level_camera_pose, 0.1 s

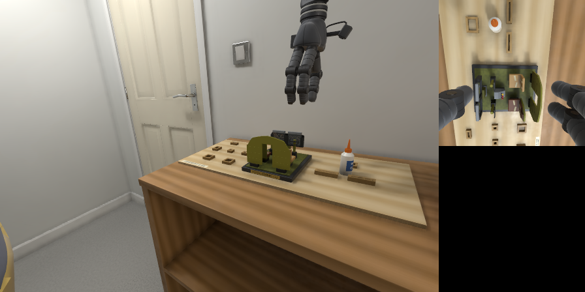R 230 49 553, -6 100 -6, -64 -8 -77, 99, tips 0 -62 177, 15 60 178, -15 60 178. Base. Camera 277, -2 30 95, 100 7 0
R558512388494600494436492423099t500500500i500500500m500500500 B500500500

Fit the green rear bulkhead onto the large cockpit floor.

done
